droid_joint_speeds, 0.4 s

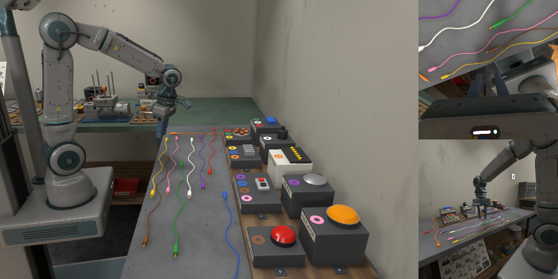R joints -27 2 -15 119 10 69 35, 380 106 107, -19 11 -98, -46 -89 -1, 28. Torso joints 344. Camera 366 -942 495, 17 91 -37, 98 -19 0

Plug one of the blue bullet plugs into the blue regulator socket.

[0.54, 0.35, -0.38, -0.28, 0.30, 0.29, -0.30, 0.75, 0.000]
